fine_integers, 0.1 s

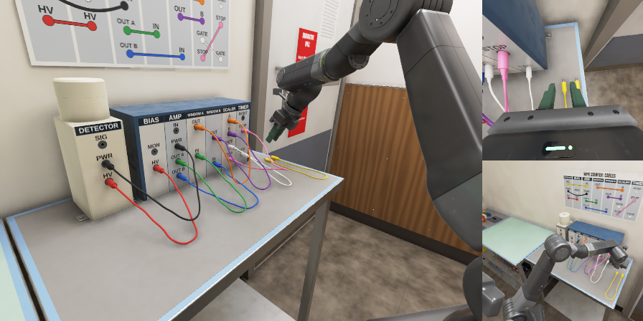R 171 -710 99, 31 -40 -86, -80 -60 0, 28. Base. Camera 450 134 345, -18 -92 -36, -98 18 3
17095,-71032,9909,25353,-12611,6863,2841,0,0,0

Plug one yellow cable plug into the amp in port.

17033,-71093,6790,25459,-12553,6776,2841,10,-7,0
